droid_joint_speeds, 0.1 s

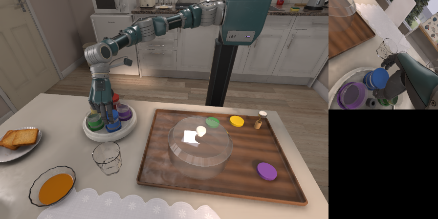R joints 72 63 -67 51 98 -59 -36, 625 -523 103, -1 -3 -100, 96 28 -2, 65, tips 16 6 125, 24 86 125, 6 86 125, -10 41 57, -22 41 52. Torso joints 601. Base. Camera 1086 -240 529, -76 -12 -63, -14 99 -2

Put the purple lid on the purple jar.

[0.00, 0.00, 0.00, 0.00, 0.00, 0.00, 0.00, 0.29, 0.000, 0.000, 0.000, 0.000, 0.000, 0.000, 0.000, 0.000, 0.000, 0.003, -0.002, -0.010, -0.002, 0.004, -0.014, 0.000, 0.000, 0.000, 0.00]
